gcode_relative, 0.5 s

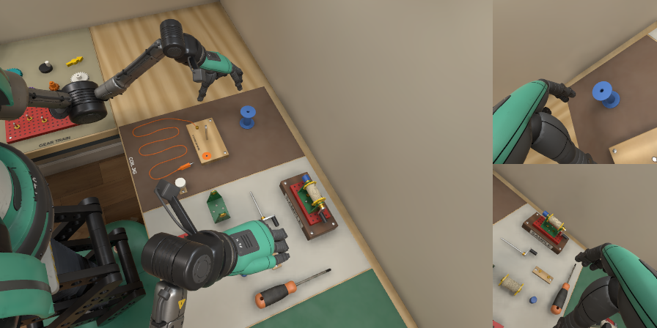R 422 -262 229, 0 0 -100, 100 0 0, 96, tips 15 -12 123, 21 106 124, 4 106 125, -13 107 122, -28 104 102. L 576 186 125, 0 0 -100, -100 0 0, 96, tips 15 12 123, 23 -105 124, 6 -106 125, -10 -39 70, -22 -39 62. Base. Camera 331 -373 785, 27 42 -87, 89 -45 6

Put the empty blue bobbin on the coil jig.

T2 G91 G1 X17.1 Y-13.1 Z-6.7 A0.0 B0.1 C0.5 S92.9
T2 M100 (thumb) 0.0 -5.8 1.3
T2 M100 (index) 0.5 4.2 0.8
T2 M100 (middle) 0.0 5.0 0.0
T2 M100 (ring) 0.0 -1.2 -3.1
